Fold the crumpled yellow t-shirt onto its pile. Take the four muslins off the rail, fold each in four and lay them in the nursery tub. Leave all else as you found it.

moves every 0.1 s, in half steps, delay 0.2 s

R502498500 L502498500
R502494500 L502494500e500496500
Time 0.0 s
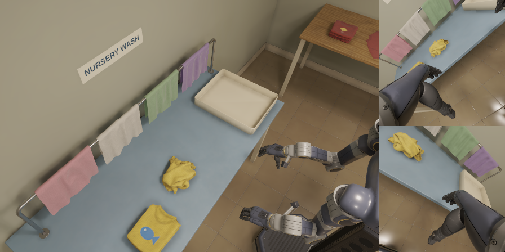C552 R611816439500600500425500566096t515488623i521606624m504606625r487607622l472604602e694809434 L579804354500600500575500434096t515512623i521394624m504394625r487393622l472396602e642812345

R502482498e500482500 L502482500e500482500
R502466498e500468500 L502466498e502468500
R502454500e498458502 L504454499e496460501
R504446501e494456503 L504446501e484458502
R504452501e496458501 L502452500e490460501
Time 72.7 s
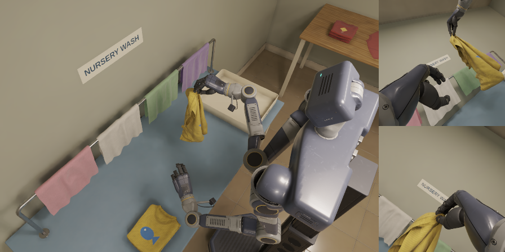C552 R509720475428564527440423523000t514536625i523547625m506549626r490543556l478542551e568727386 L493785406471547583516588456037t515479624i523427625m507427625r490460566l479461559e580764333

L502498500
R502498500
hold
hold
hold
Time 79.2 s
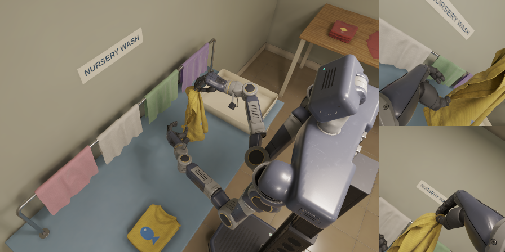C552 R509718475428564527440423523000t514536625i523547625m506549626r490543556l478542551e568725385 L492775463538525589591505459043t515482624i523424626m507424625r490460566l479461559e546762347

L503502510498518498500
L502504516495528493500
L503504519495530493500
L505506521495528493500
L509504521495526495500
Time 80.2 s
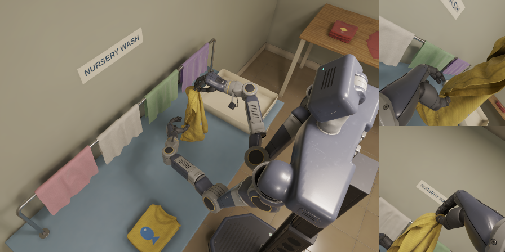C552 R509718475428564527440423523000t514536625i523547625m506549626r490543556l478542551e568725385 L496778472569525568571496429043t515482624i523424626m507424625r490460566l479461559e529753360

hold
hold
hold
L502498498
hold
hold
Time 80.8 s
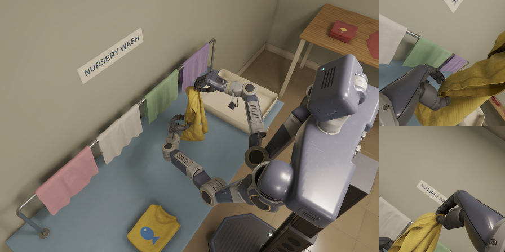C552 R509718475428564527440423523000t514536625i523547625m506549626r490543556l478542551e568725385 L498779475572525565568495427043t515482624i523424626m507424625r490460566l479461559e528751364

hold
hold
hold
Lt500494500i500505500m500505500
hold
Li500505500m500505500
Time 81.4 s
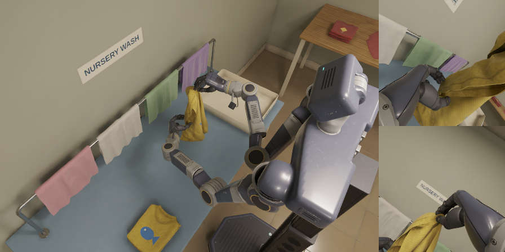C552 R509718475428564527440423523000t514536625i523547625m506549626r490543556l478542551e568725385 L498779475572525565568495427041t515481624i523425626m507425625r490460566l479461559e528751364

Lt500496500i500505500m500505500
Lt500496500i500505500
Li500506500m500505500
Lt500496500i500506500m500505500
Lt500496500i500506500m500505500
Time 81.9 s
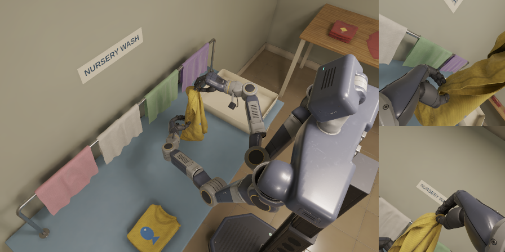C552 R509718475428564527440423523000t514536625i523547625m506549626r490543556l478542551e568725385 L498779475572525565568495427025t515474624i523434626m507433625r490460566l479461559e528751364

Lt500496500i500506500m500505500
Lt500496500i500506500m500505500
Lt499496500i500506500m500505500
Lt499496500i500506500m500505500
Lt500495500i500506499m500505500
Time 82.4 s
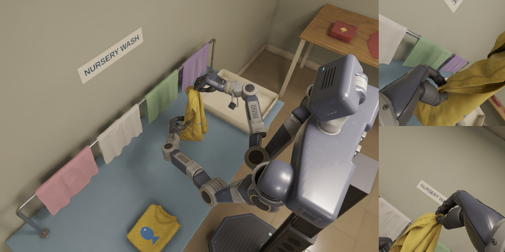C552 R509718475428564527440423523000t514536625i523547625m506549626r490543556l478542551e568725385 L498779475572525565568495427010t515468624i524444626m507441625r490460566l479461559e528751364

Lt500495500i500507499m500505500
Lt500495500i500506499m500505500
Lt500494500m500506500
Lt500492499m500506499
Lt500492498i498504499m499504498
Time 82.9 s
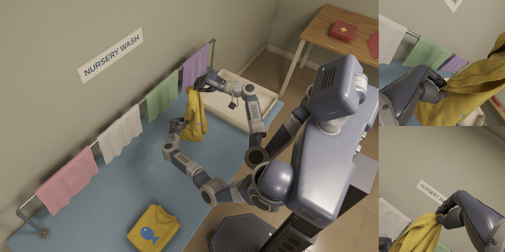C552 R509718475428564527440423523000t514536625i523547625m506549626r490543556l478542551e568725385 L498779475572525565568495427002t515465626i525450626m507447626r490460566l479461559e528751364

Lt501484495i497508497m499507496r500499498l500500499
Lt502478492i496511495m498510494r500500497l500500497
Lt502477491i496512495m499511494r500500497
Lr500500497l501500497
Lr500500497
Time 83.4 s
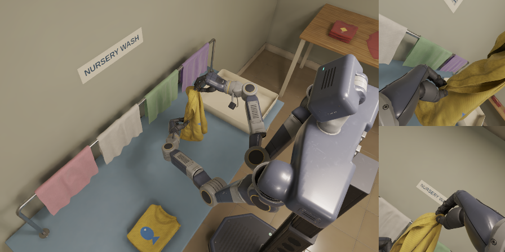C552 R509718475428564527440423523000t514536625i523547625m506549626r490543556l478542551e568725385 L498779475572525565568495427000t515464625i524449626m506448626r490460564l479461557e528751364

Lr500500497l501499498
Lt502477492r500500497l500500498
Ll500500498
R504498503 L497492490497498506500r500499497l500500498
R507498507 L484480472494492513500l500499498
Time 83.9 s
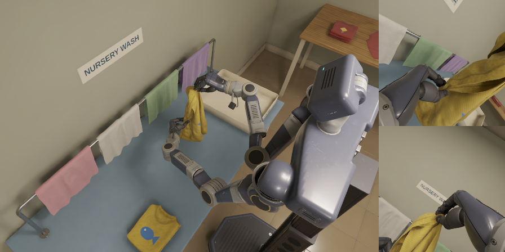C552 R509718475428564527440423523000t514536625i523547625m506549626r490543556l478542551e568725385 L498779475572525565568495427000t515464626i524449626m508449626r490460559l479460554e528751364

R511500510 L476470456491486519500
R511498512 L476464452491484519500r499499499l500499499
R511498512 L478464457489484519500l500499499
R511500512 L479464461489486521500r500499499
R511500512 L483464463491486521500r500499499
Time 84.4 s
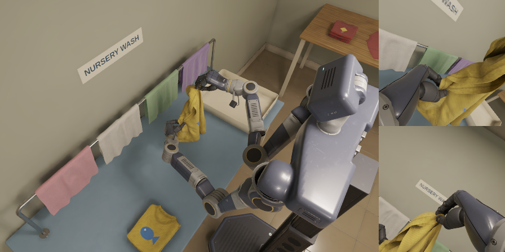C552 R511718478428564527440423523000t514536625i523547625m506549626r490543556l478542551e567726389 L491772465558541570577501436000t515464626i524449626m508449626r490459557l478459551e532757352

R510498514 L484464468491484521500r500498499
R511498512 L488464470491486521500
R511500510498500500500 L492462473492488525500e506504485
R511502510 L493462475494490527500
R511502512496500501500 L493462477496492530500
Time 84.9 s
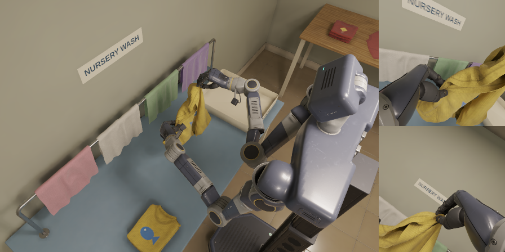C552 R513718482428564526440423523000t514536625i523547625m506549626r490543556l478542551e565727392 L486762456537558573584513447000t515464626i524449626m508449626r490457556l478458551e536759346

R511506512494500503500 L495462477498492532500
R511508510494500503500e490494513 L497462477498492532500
R511508510496500501500 L499460478498492532500
R511510510496500501500 L501462476498494532500
R511514510494500503500 L503460476495494534500
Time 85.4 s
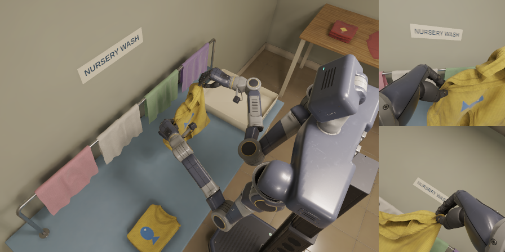C552 R515720484427564523441423527000t514536625i523547625m506549626r490543556l478542551e563726395 L483752450512567573580536453000t515464626i524449626m508449626r490457556l478458551e540761343

R511514510494500503500 L503462478495492534500
R511514510496500501500 L505460480498492532500
R511518510496500501500 L506460483498492532500
R509520509494500503500 L508460483498492532500
R509520509494500503500 L512460484498494532500
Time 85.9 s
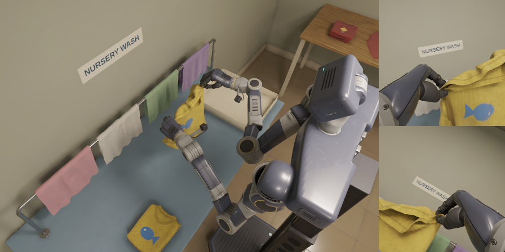C552 R517725487426564520443424531000t514536625i523547625m506549626r490543556l478542551e563728398 L482742444485570570569558457000t515464626i524449626m508449626r490457556l478458551e545763342

R509520509496500501500 L514460486498494532500
R509520507496500501500e497500510 L514460488498492532500
R507518505496500501500 L513466492498494526500
R506508503 L508482497498498514500
hold
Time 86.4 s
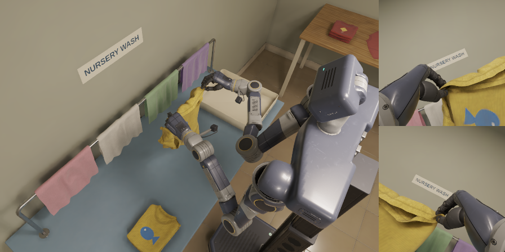C552 R519730489424563517444424534000t514536625i523547625m506549626r490543556l478542551e563729401 L484731440461563567552575459000t515464626i524449626m508449626r490457556l478458551e550764340

hold
hold
hold
hold
hold
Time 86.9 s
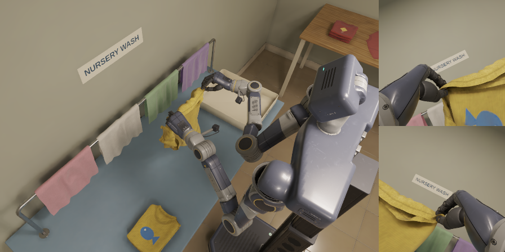C552 R519731490424563517444424534000t514536625i523547625m506549626r490543556l478542551e563729401 L484731440460563566551576458000t515464626i524449626m508449626r490457556l478458551e550764340

hold
L502498498
hold
hold
hold
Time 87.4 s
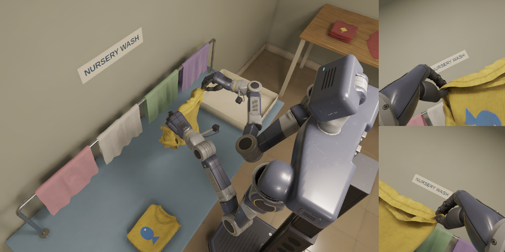C552 R519731490424563517444424534000t514536625i523547625m506549626r490543556l478542551e563729401 L484731440460563566551575458000t515464626i524449626m508449626r490457556l478458551e550764340

hold
hold
hold
hold
hold
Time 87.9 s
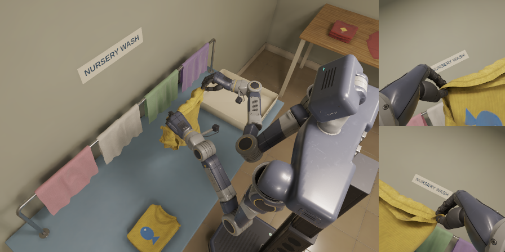C552 R519731490424563517444424534000t514536625i523547625m506549626r490543556l478542551e563729401 L484731440460563566551575458000t515464626i524449626m508449626r490457556l478458551e550764340

hold
hold
hold
hold
hold
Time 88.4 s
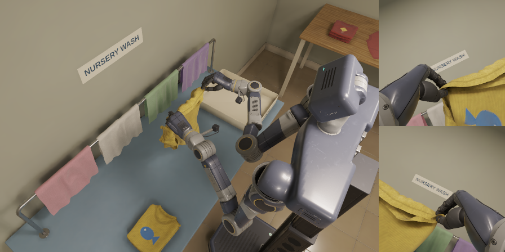C552 R519731490424563517444424534000t514536625i523547625m506549626r490543556l478542551e563729401 L484731440460563566551575458000t515464626i524449626m508449626r490457556l478458551e550764340

hold
hold
hold
hold
hold
hold
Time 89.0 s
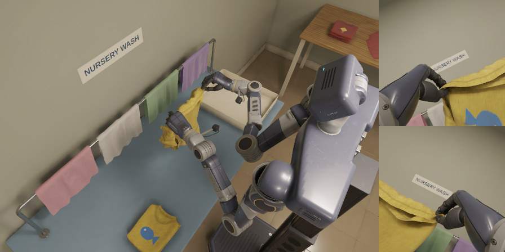C552 R519731490424563517444424534000t514536625i523547625m506549626r490543556l478542551e563729401 L484731440460563566551575458000t515464626i524449626m508449626r490457556l478458551e550764340

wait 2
Lt502478492m497510495
Lt501487495i499504498m498503497r500501502l500501501
Lt500502498i500489501m499491499r500502506l501501503
Lt500511499i500484500m499484499r500501506l501502507
Lt500513500i500480500m499484500r500501504
Li499490499r500500502
Lt500504500i499497499m500497500r500500502l500500502
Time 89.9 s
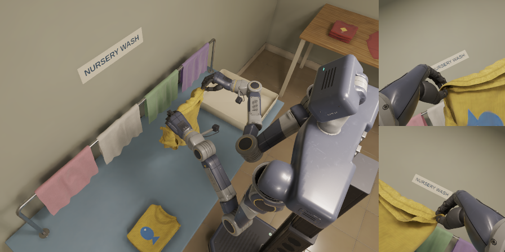C552 R519731490424563517444424534000t514536625i523547625m506549626r490543556l478542551e563729401 L484731440460563566551575458017t515469624i524437626m506437625r490458562l479460556e550764340

Lt500501500r500500502l500500502
Li500501500r500500502
hold
Lr500501501
hold
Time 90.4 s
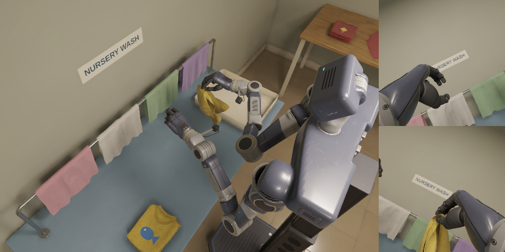C552 R519731490424563517444424534000t514536625i523547625m506549626r490543556l478542551e563729401 L484731440460563566551576458030t515476624i524431625m506431625r490459565l479461559e550764340

Lr500501501
L502500498
L501508478503500490500
L497520451505502477500
L497524449508504471500
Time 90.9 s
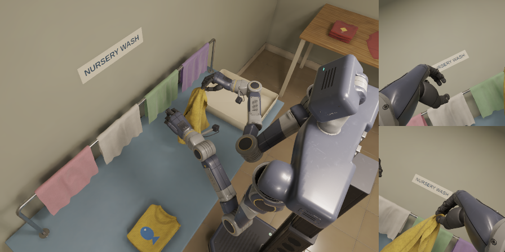C552 R519731490424563517444424534000t514536625i523547625m506549626r490543556l478542551e563729401 L484731440461563567551575459030t515476624i524431625m506431625r490460566l479461560e551764340

L498528467508504469500
L498532486508504469500
L497536495508504469500
L498540500510506469500
L498542498510506471500
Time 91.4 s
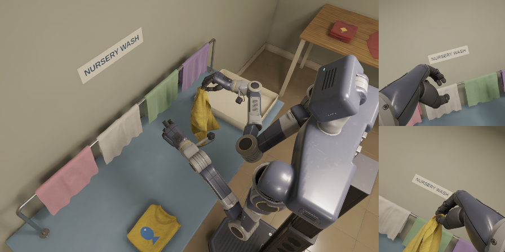C552 R519731489424563517444424534000t514536625i523547625m506549626r490543556l478542551e563729401 L483739431482566573570561462030t515476624i524431625m506431625r490460566l479461560e556765337

L501544496510504471500
L500546498510504469500
L498548498508506469500
L498550498508506471500
L498554500510504471500
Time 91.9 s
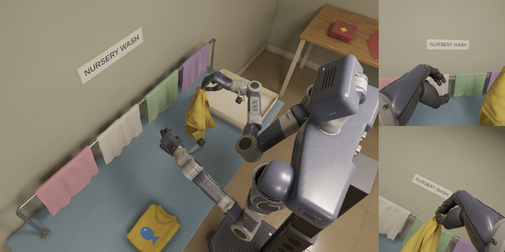C552 R519731490424563517444424534000t514536625i523547625m506549626r490543556l478542551e563729401 L483752431505561579583542463030t515476624i524431625m506431625r490460566l479461560e558765336

L498558500510504471500
L500560502510504473500
L503562506511506475500
L504566513513506478500
L505572519513504478500
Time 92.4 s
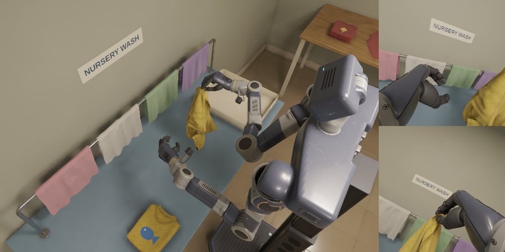C552 R519731490424563517444424534000t514536625i523547625m506549626r490543556l478542551e563729401 L483767432524549584590521462030t515476624i524431625m506431625r490460566l479461560e558765336

L509576525513504478500
L510578528513506480500
L507554519510504487500
L503522506503500494500
hold
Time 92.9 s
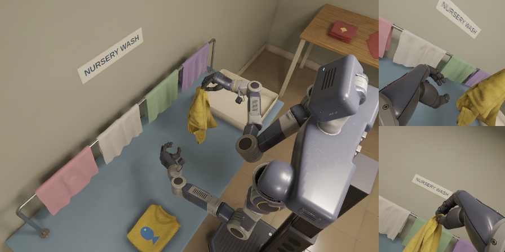C552 R519731490424563517444424534000t514536625i523547625m506549626r490543556l478542551e563729401 L485787438537531587591507459030t515476624i524431625m506431625r490460566l479461560e552764338

L504496499500500500500
hold
hold
hold
hold
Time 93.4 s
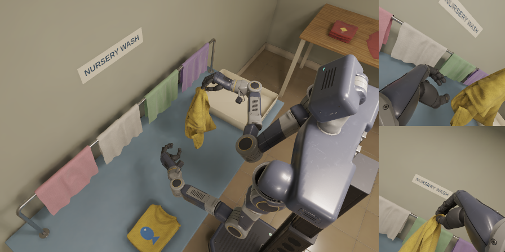C552 R519731490424563517444424534000t514536625i523547625m506549626r490543556l478542551e563729401 L485788439537530588591507459030t515476624i524431625m506431625r490460566l479461560e552764338

hold
hold
hold
hold
hold
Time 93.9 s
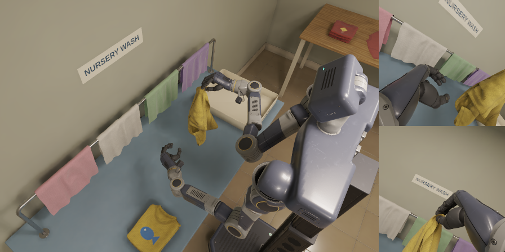C552 R519731490424563517444424534000t514536625i523547625m506549626r490543556l478542551e563729401 L485788439537530588591507459030t515476624i524431625m506431625r490460566l479461560e552764338

hold
hold
hold
hold
hold
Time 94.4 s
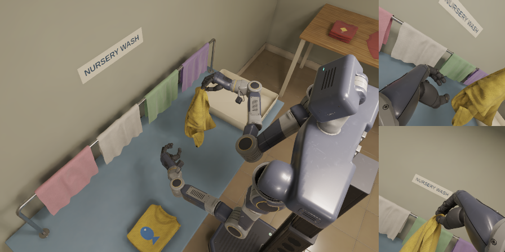C552 R519731490424563517444424534000t514536625i523547625m506549626r490543556l478542551e563729401 L485788439537530588591507459030t515476624i524431625m506431625r490460566l479461560e552764338

hold
hold
hold
hold
hold
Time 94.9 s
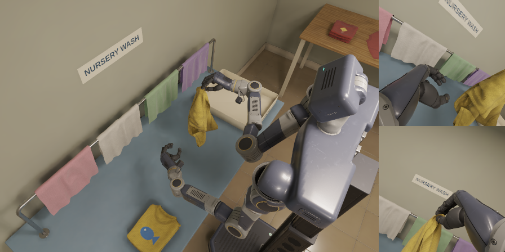C552 R519731490424563517444424534000t514536625i523547625m506549626r490543556l478542551e563729401 L485788439537530588591507459030t515476624i524431625m506431625r490460566l479461560e552764338

hold
hold
hold
hold
hold
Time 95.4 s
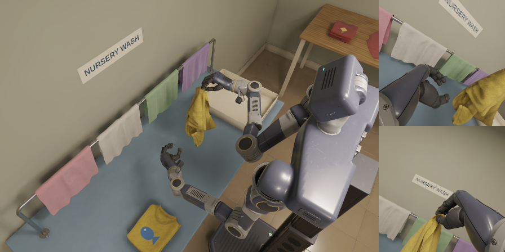C552 R519731490424563517444424534000t514536625i523547625m506549626r490543556l478542551e563729401 L485788439537530588591507459030t515476624i524431625m506431625r490460566l479461560e552764338

hold
hold
hold
hold
hold
